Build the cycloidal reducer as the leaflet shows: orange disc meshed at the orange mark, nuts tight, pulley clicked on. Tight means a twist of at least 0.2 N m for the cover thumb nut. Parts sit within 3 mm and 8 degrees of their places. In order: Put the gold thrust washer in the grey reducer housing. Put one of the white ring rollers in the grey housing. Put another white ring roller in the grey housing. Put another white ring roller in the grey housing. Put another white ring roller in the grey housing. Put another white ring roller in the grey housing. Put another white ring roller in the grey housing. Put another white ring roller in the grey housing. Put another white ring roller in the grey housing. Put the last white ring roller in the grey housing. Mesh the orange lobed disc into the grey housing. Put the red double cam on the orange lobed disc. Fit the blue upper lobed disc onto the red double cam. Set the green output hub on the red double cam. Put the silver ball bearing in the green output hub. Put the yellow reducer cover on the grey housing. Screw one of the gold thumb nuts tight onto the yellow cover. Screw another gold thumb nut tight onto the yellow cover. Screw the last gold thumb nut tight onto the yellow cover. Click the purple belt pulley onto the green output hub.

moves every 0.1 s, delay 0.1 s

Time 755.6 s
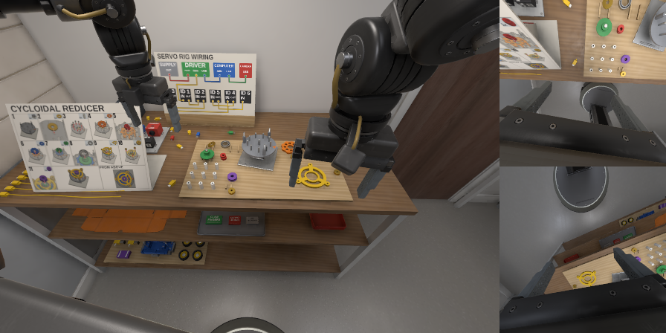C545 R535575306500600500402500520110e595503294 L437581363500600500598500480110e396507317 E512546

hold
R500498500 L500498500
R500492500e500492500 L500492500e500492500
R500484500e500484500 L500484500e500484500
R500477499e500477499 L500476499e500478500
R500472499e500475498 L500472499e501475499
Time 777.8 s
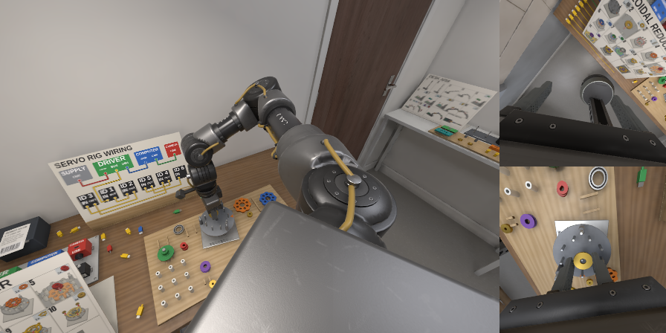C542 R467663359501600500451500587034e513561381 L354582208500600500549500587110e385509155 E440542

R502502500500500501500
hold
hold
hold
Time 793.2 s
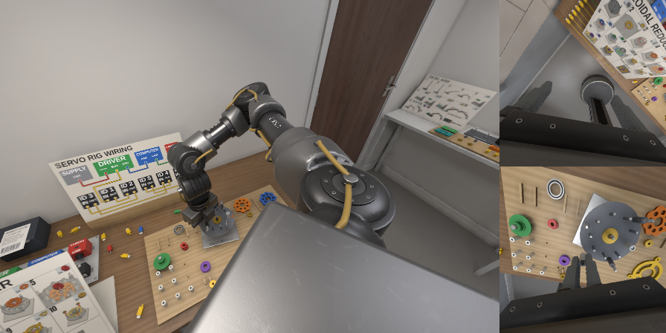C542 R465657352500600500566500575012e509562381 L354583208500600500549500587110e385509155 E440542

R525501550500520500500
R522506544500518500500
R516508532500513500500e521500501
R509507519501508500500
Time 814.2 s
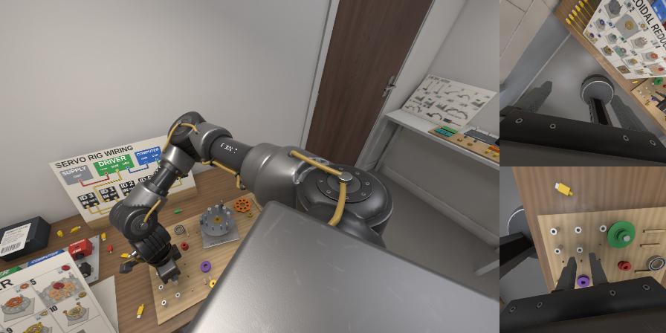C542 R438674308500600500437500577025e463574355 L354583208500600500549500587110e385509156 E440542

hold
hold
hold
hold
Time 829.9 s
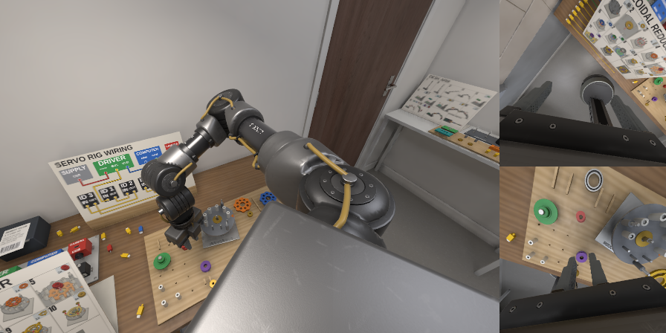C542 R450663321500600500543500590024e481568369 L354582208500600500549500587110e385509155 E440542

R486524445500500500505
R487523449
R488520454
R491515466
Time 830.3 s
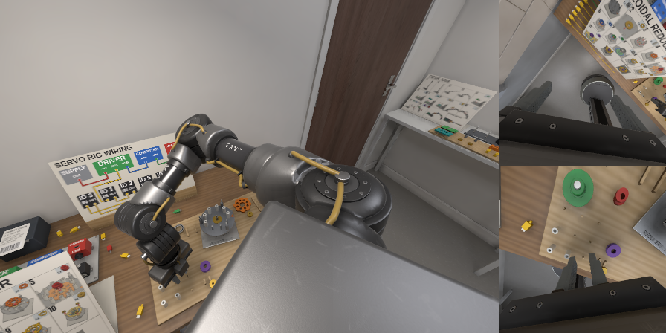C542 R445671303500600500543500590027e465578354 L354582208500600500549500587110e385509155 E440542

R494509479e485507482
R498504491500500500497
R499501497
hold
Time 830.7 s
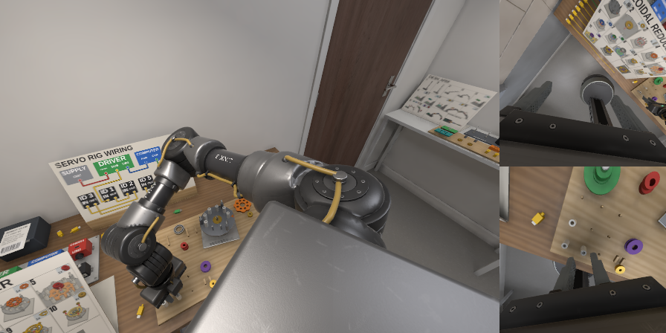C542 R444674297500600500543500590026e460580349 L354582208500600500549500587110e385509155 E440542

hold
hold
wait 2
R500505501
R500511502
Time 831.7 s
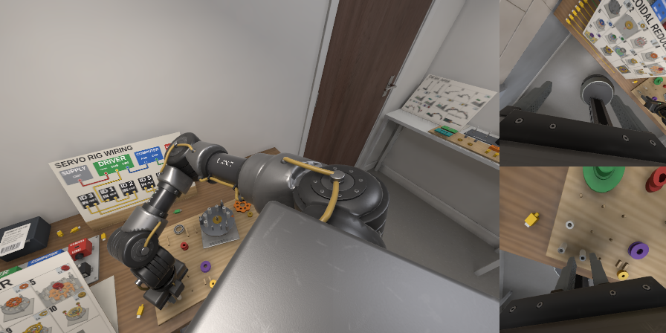C542 R444681297501600500543500590026e462586349 L354582208500600500549500587110e385509155 E440542

R500506500
R500502500
hold
hold
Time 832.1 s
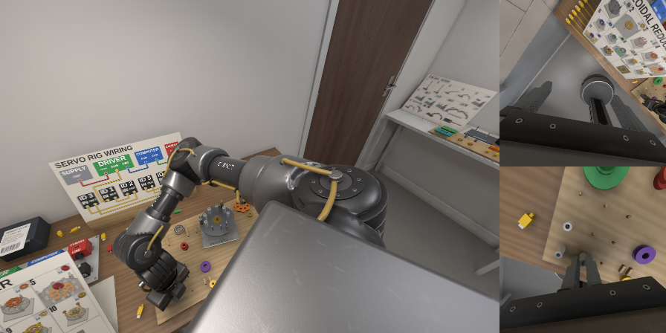C542 R444683297500600500543500590012e462587349 L354582208500600500549500587110e385509155 E440542

hold
R500498500500500500496
R500491500
R501483501
R504476508
R508472519
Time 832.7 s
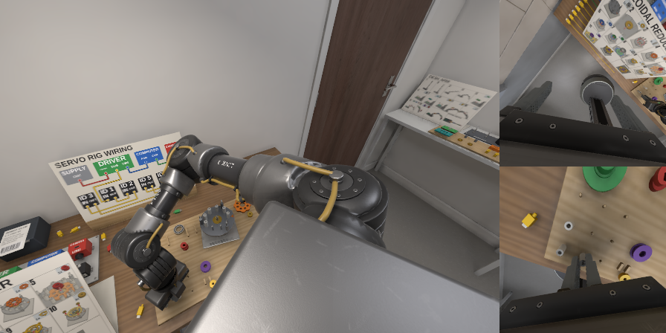C542 R444679298499600500543500590012e463583351 L354582208500600500549500587110e385509155 E440542

R515473534
R521476547
R524479554e546475540
R524480556e551474538
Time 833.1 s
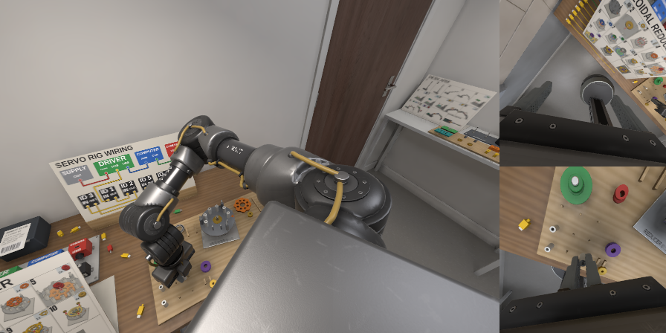C542 R450668313500600500543500590012e476573365 L354582208500600500549500587110e385509155 E440542

R524480555e554477533
R523481554e556478529
R523486551
R521491547
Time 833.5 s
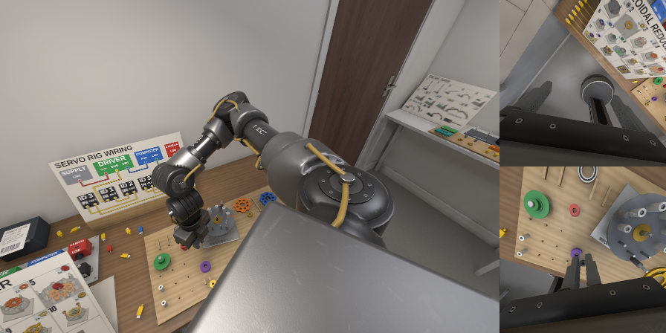C542 R459660335499600500543501590012e498565377 L354582208500600500549500587110e385509155 E440542

R516497536
R509501523
R504502510
hold
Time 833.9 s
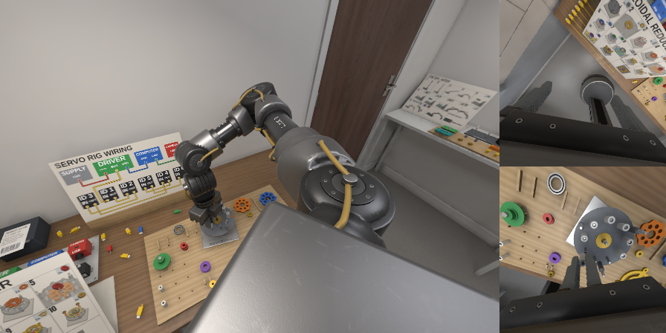C542 R464660348500600500543500590012e508564380 L354582208500600500549500587110e384509155 E440542

hold
hold
hold
R500501501
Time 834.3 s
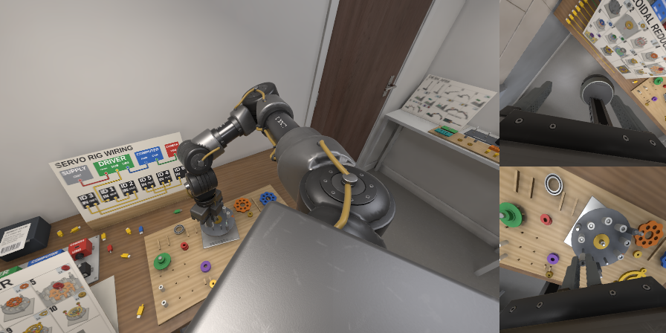C542 R465660348500600500543500590012e509564380 L354582208500600500549500587110e385509155 E440542

hold
R499503500
R499504499
R500505500
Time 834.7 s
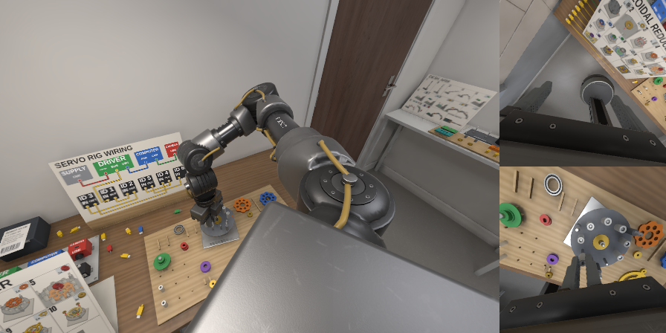C542 R465661348500600500543500590012e508564380 L354582208500600500549500587110e385509155 E440542

R500505500
R500505500
R500505500
R500505499
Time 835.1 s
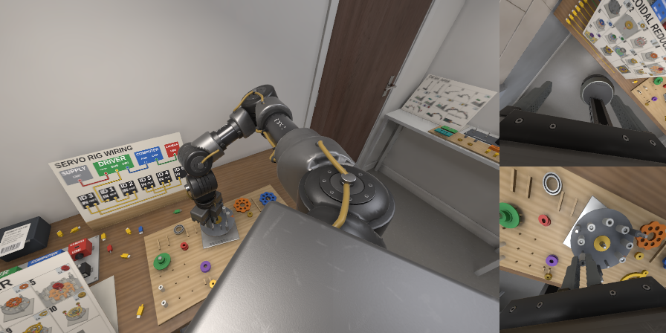C542 R464662348500600500543500590012e508565380 L354582208500600500549500587110e385509155 E440542

R500505499
R500505500
R500505500
R500505500
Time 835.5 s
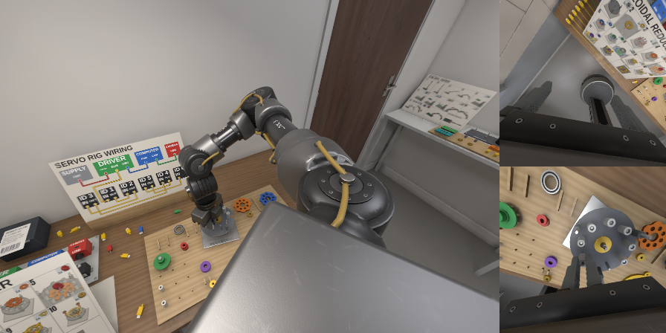C542 R465665348500600500543500590012e508567380 L354582208500600500549500587110e385509155 E440542

R500505499
R500505499
R500505500
R500504500
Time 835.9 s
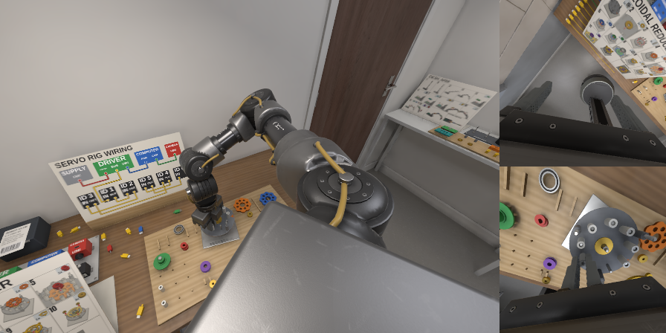C542 R464667348500600500543500590012e507568379 L354582208500600500549500587110e385509155 E440542

hold
R500500500500500500514
R500500500500500500506
hold
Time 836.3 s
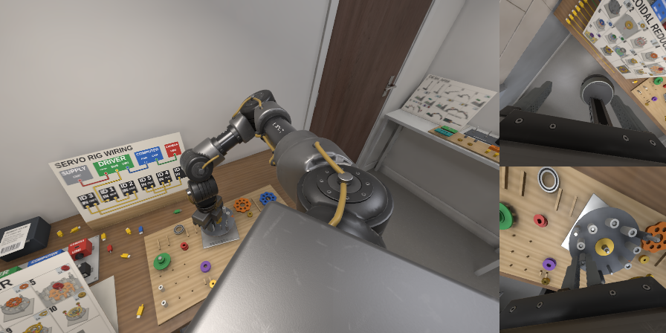C542 R464667348500600500543500590022e507568379 L354582208500600500549500587110e385509155 E440542

hold
hold
hold
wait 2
R500491500
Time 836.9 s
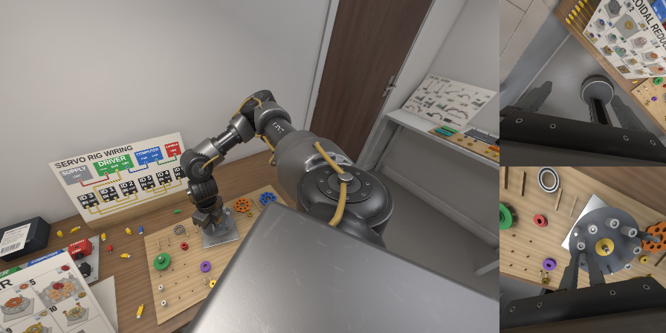C542 R465667348500600500543500590018e508568379 L354582208500600500549500587110e385509155 E440542

R499483498500500500505
R492479489500499500500
R483484477500498500500e474490495
R471493464500496500500e454497487
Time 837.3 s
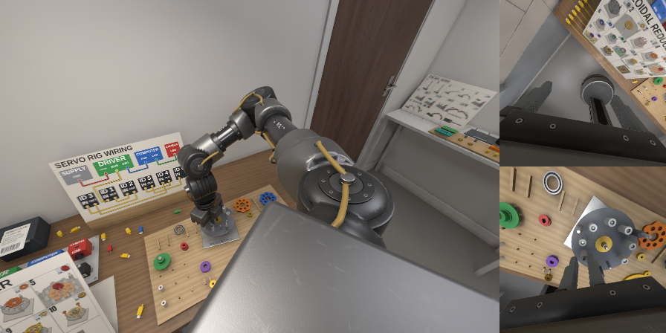C542 R462661346499600500542500591023e503565379 L354582208500600500549500587110e384509155 E440542

R464505456500495499503e442507479
R460512451500495499500e438512473
R461515451500495500500
R462517452500495500500
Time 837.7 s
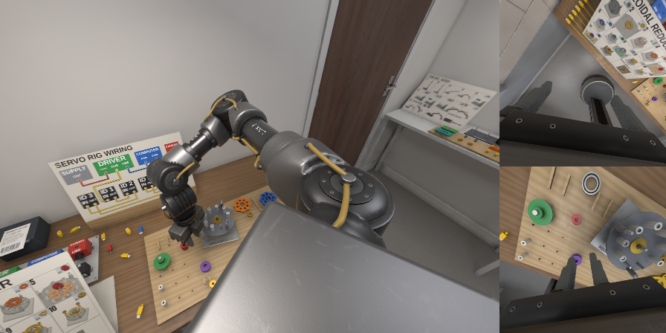C542 R449663328500600500536500593026e480568368 L354582208500600500549500587110e385509155 E440542

R463519453500495500500
R465519456500495501500
R469517460500495501500
R477512471
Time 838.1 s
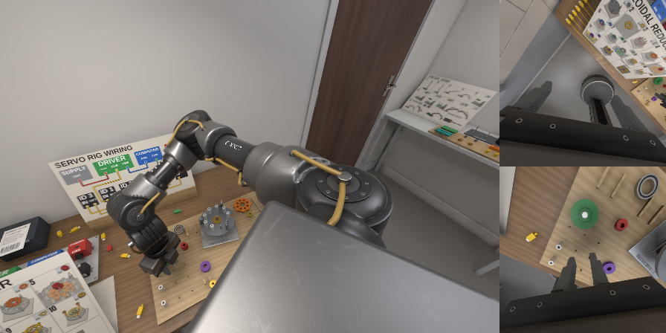C542 R434671309500600500530500596026e462576353 L354582208500600500549500587110e385509155 E440542

R485508481500498500500
R494504492
hold
hold
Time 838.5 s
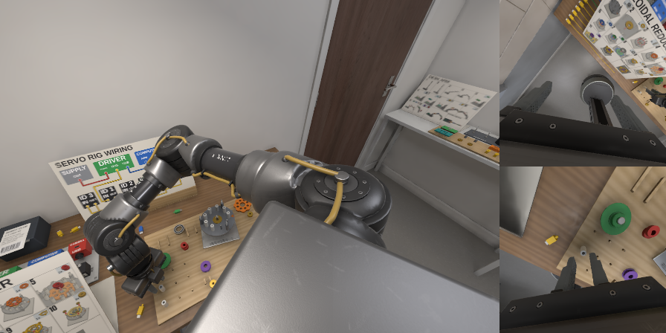C542 R429674302501600500527500596026e458578347 L354582208500600500549500587110e385509155 E440542

hold
hold
R500505500
R500511501
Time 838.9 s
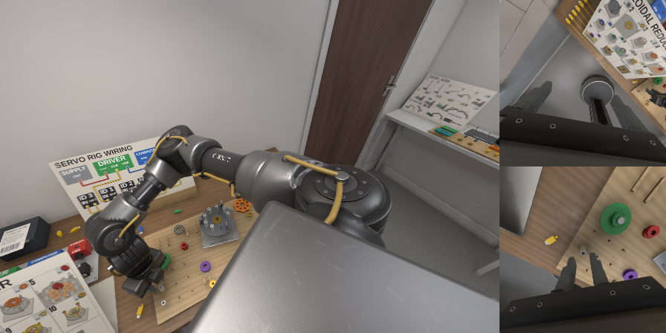C542 R429674302500600500527500596026e458578348 L354582208500600500549500587110e385509155 E440542

R500517501
R500520501
R500518501
R500512500
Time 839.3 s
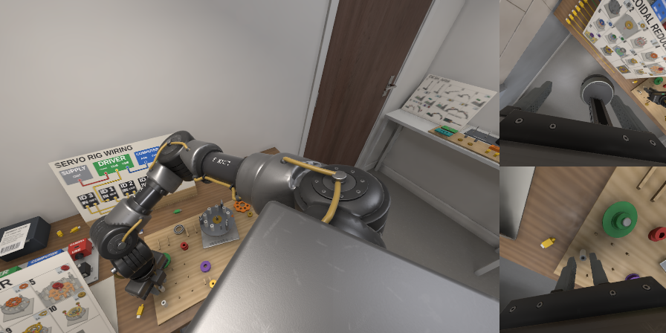C542 R429681303501600500527500596026e459583346 L354582208500600500549500587110e385509155 E440542

R500506500
hold
hold
R500500500500500501482
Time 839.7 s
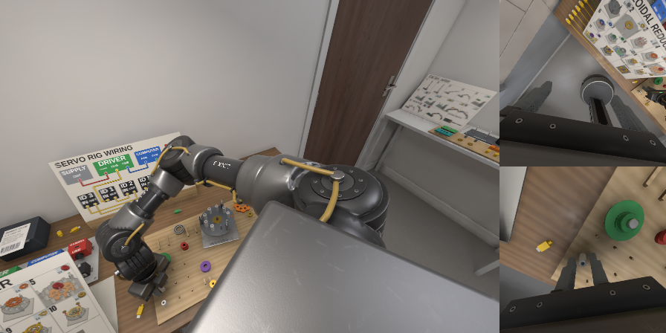C542 R428683303500600500527500596026e459584346 L354582208500600500549500587110e385509155 E440542

hold
hold
hold
R501498500
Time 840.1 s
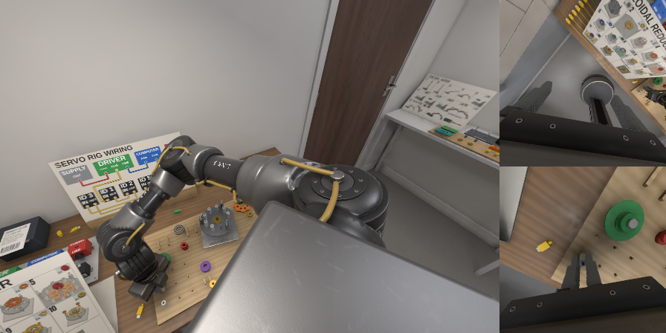C542 R428683303500600500527500596012e459584346 L354582208500600500549500587110e385509155 E440542

R501492500
R502484502500500500496e499485505
R508477508500499500500
R516473516500498499500
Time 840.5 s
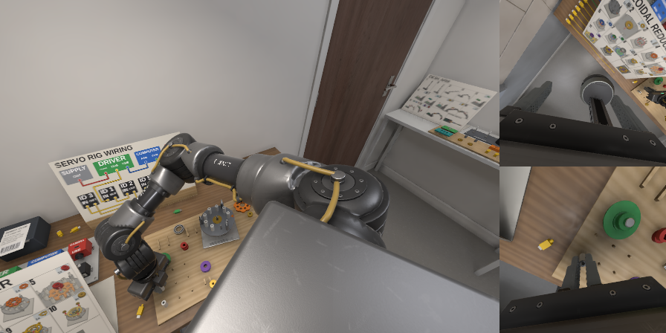C542 R429679303499600500527500596012e460580348 L354582208500600500549500587110e385509155 E440542

R527474527499497499500
R535477537499496499500
R539480541500496500500
R540480542500496500500
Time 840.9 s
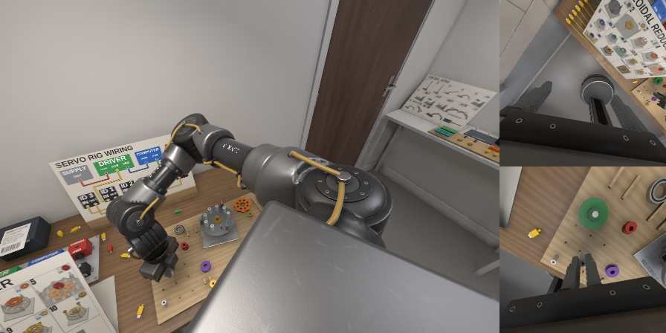C542 R442668317499600500522500598012e472572363 L354582208500600500549500587110e385509155 E440542

R540479540500495499500
R539479540500495499500
R539480540500495499500e553479526
R539482540500496500500
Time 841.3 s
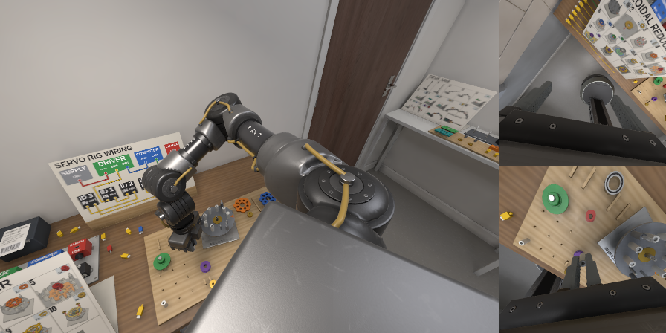C542 R456661332500600500516500599012e493564376 L354582208500600500549500587110e385509155 E440542

R537491538500496500500
R533501534500497500500
R524507524500498499500
R514506515
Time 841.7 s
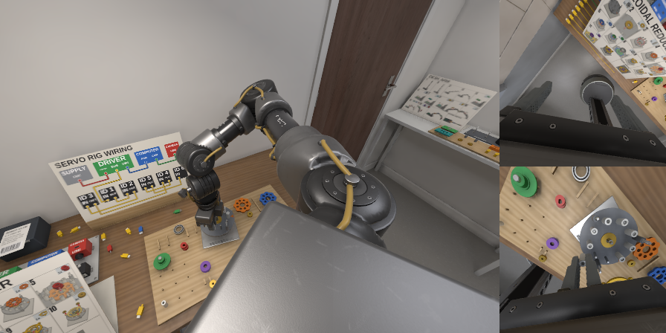C542 R470658346500600499511501599012e513562381 L354582208500600500549500587110e384509155 E440542

R505504506501499500500
R501501502
hold
hold
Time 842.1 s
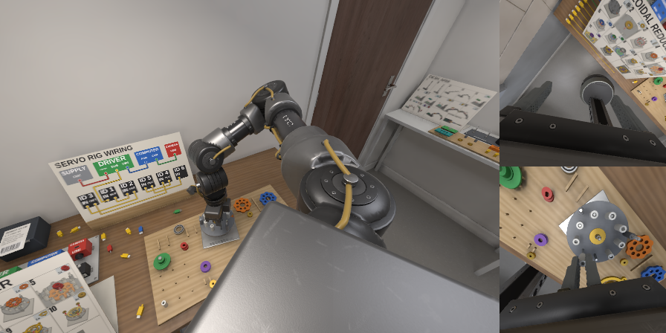C542 R472660349500600500510500600012e516563382 L354582208500600500549500587110e385509155 E440542

hold
R500501500
hold
R499503500
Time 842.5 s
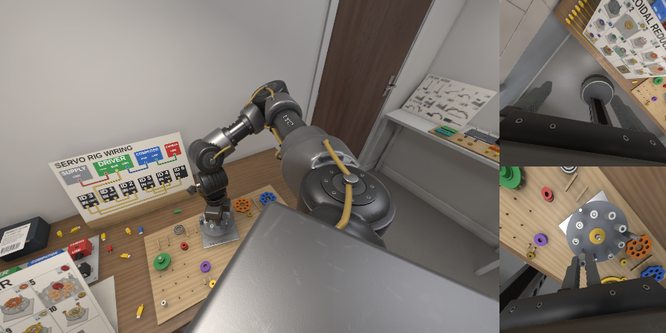C542 R472660349500600500510500600012e515563381 L354582208500600500549500587110e385509155 E440542

R499504500
R500505500
R501505500
R501505500
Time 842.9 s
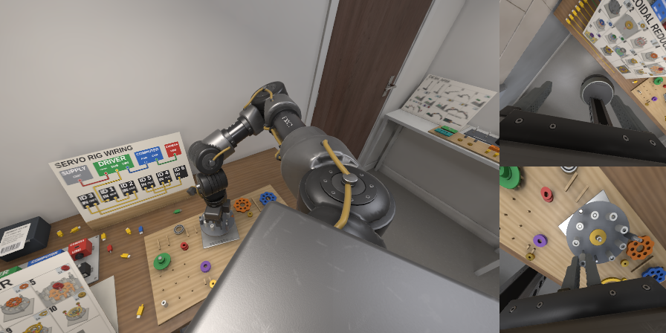C542 R472661349500600500510500599012e515564381 L354582208500600500549500587110e385509155 E440542

R500505500
R500505500
R500505500
R500505500
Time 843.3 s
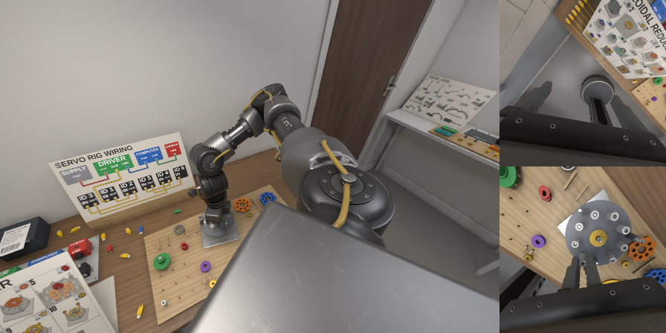C542 R472664349500600500510500600012e515565381 L354582208500600500549500587110e385509155 E440542

R500505500
R500505500
R500505500
R500505499
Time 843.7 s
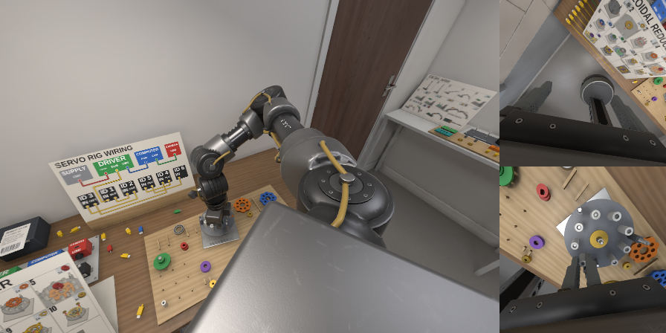C542 R472666349500600500510500599012e514566381 L354582208500600500549500587110e385509155 E440542

R500505499
R500504500
hold
R500500500500500500515
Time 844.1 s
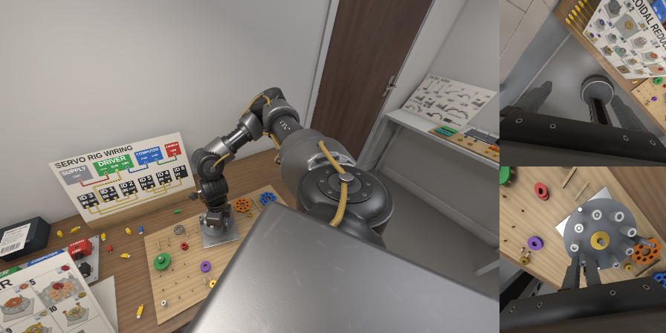C542 R472667349500600500510500600012e514567381 L354582208500600500549500587110e385509155 E440542

R500500500500500500506
hold
hold
hold
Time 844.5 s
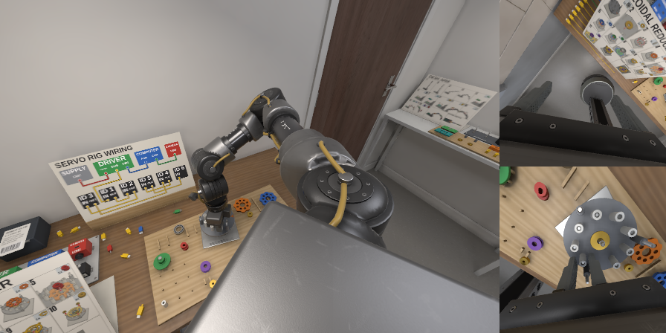C542 R472668349500600500510500600018e514567381 L354582208500600500549500587110e385509155 E440542

hold
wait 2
R500491500
R500482500e501488501
R500474499e503483502
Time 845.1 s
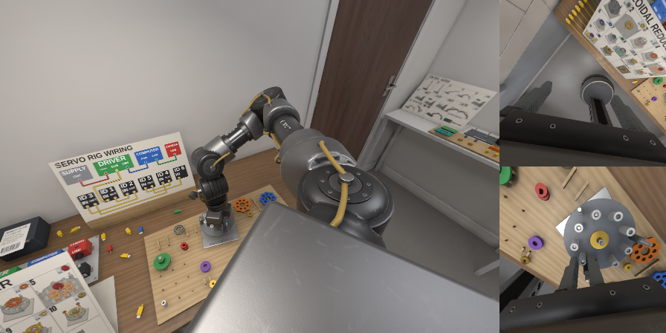C542 R472664349500600500510500600018e515565381 L354582208500600500549500587110e385509155 E440542

R498472497500501500505e501482502
R491479485500505500500e486489499
R482491472500509499500e465496495
R473502460500513499500
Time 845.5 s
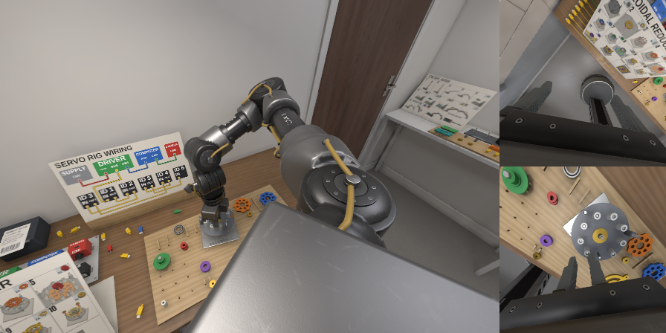C542 R467656342500600500518500598023e509560380 L354582208500600500549500587110e384508155 E440542

R467509454500516500500
R466513451500518500500
R467514450499518500503
R468515451499517500500
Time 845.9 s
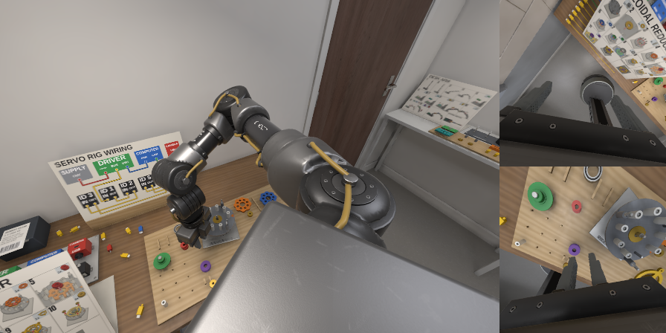C542 R456660325500600500539500592026e485566371 L354582208500600500549500587110e385508155 E440542

R468517451500517500500e446517464
R468520452500517500500e450519460
R468520453500516501500e456520458
R470519456500515501500
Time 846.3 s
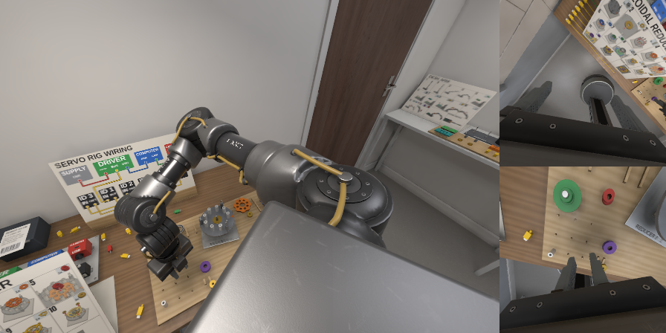C542 R443668305500600500560500580026e464574356 L354582208500600500549500587110e385509155 E440542

R474516461500514501500
R482512472500510500500
R489508482500506500500
R495504492
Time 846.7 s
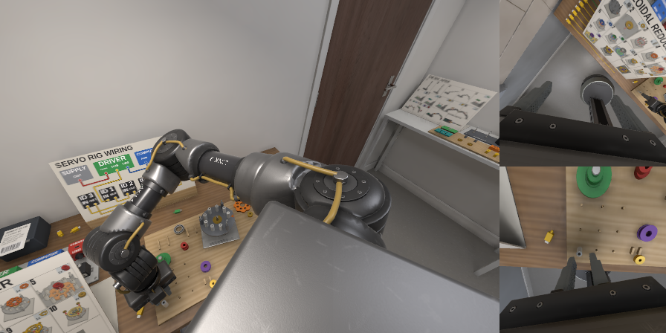C542 R435674292501600500571500571026e455580344 L354582208500600500549500587110e385509155 E440542

R498501497500501501500
hold
hold
hold
R501505502
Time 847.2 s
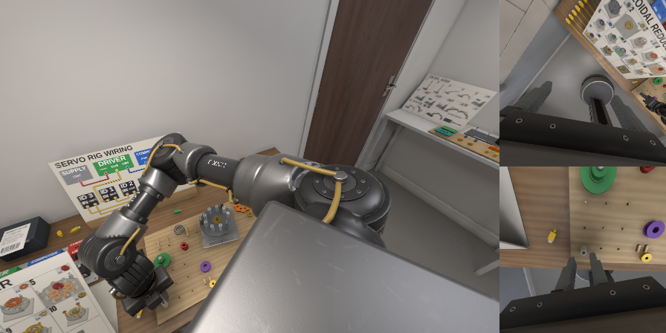C542 R434674291500600500571500570026e455580343 L354582208500600500549500587110e385509155 E440542

R501511502
R501517502
R500520501
R500518501
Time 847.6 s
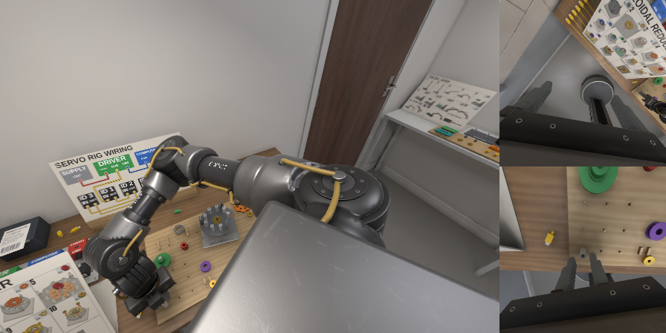C542 R435679292500600500572500570026e456585342 L354582208500600500549500587110e385509155 E440542

R500513500500500500483
hold
R500502500
R500500501500500500496
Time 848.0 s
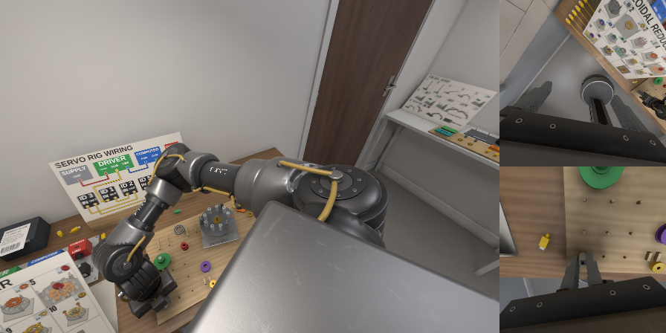C542 R434683292500600500571500570012e457587342 L354582208500600500549500587110e385509155 E440542

R500499501
R500492501500500500496
R502483502500501500500
R508476511500504500500
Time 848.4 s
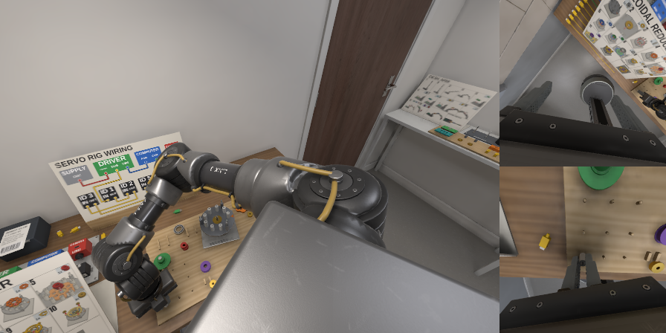C542 R435681292500600500572500570012e457585343 L354582208500600500549500587110e385509155 E440542

R515473521500507500500
R524474534500510500500e522474534
R531477543500513500500e528467538
R534478548500515499500e538468543
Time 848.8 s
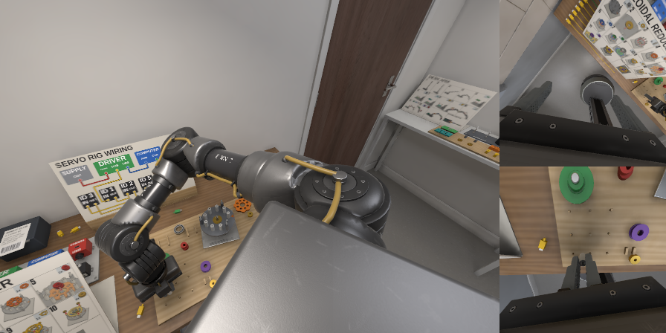C542 R441671303499600500579500562012e465575356 L354582208500600500549500587110e385509155 E440542

R534479547499516499500e546475541
R534479547500516499500
R534479547500515499500
R534478547500515500500
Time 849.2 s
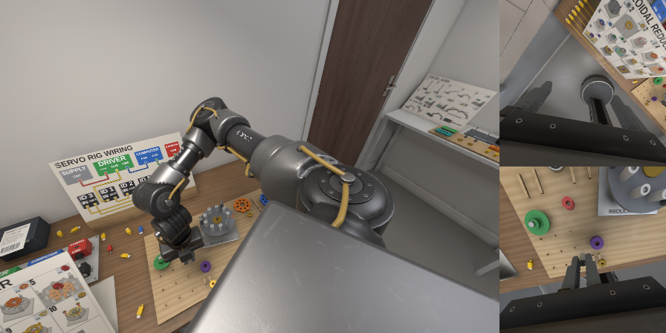C542 R455662322500600500590500543012e485565371 L354582208500600500549500587110e385509155 E440542

R534478548500515500500
R535479548500515500500
R534482547500515499500e564483516
R530497541500514499500e553494509
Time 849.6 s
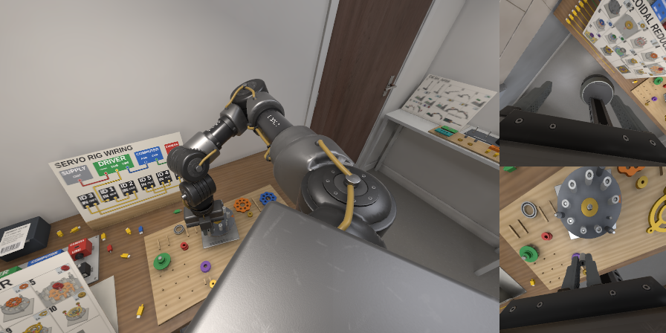C542 R469653342499600499597501523012e512559381 L354582208500600500549500587110e385509155 E440542

R524513534500511499500e541504505
R516520523501508500500
R508517513
R503510505
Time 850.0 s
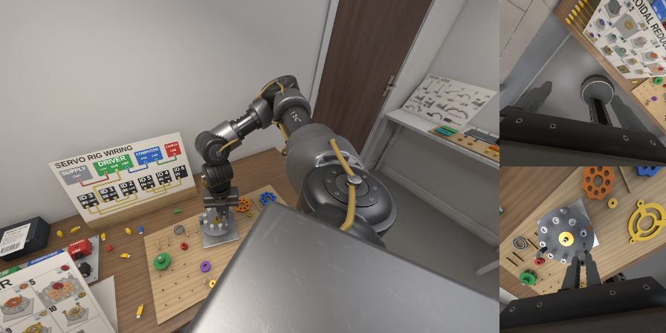C542 R477659354500600500600500508012e523561382 L354582208500600500549500587110e385509155 E440542

R501503501500500500500
hold
hold
R500500500
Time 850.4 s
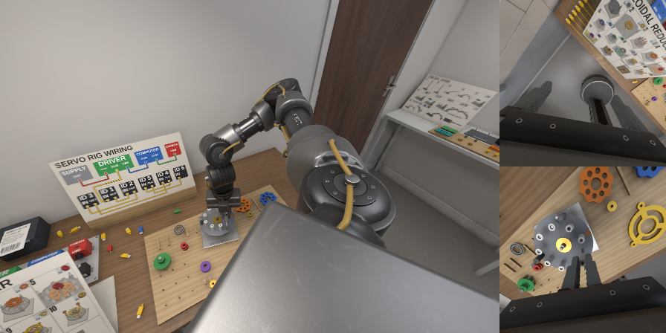C542 R478659355500600500600500508012e524561382 L354582208500600500549500587110e385509155 E440542

hold
R500502500
R500503500
R500504500
